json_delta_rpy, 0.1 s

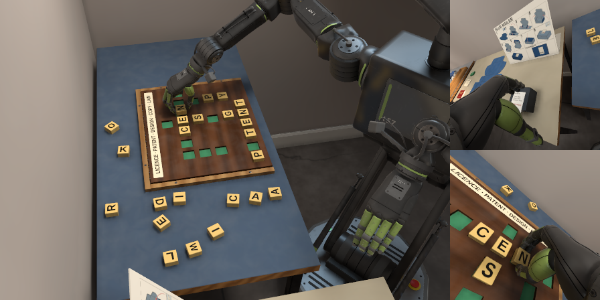R 258 -660 41, 0 -1 -100, 81 -59 0, 29, tips 14 26 124, 23 69 125, 6 70 125, -10 43 56, -22 42 51. L 401 79 222, 1 0 -100, -100 0 -1, 96, tips 15 12 123, 21 -106 124, 4 -106 125, -13 -107 122, -28 -104 102. Base. Camera 1033 221 1016, -53 -47 -71, -67 75 0

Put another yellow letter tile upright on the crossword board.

{"right": {"position": {"x": -0.1, "y": 0.3, "z": -2.4}, "grip": 0.15}}
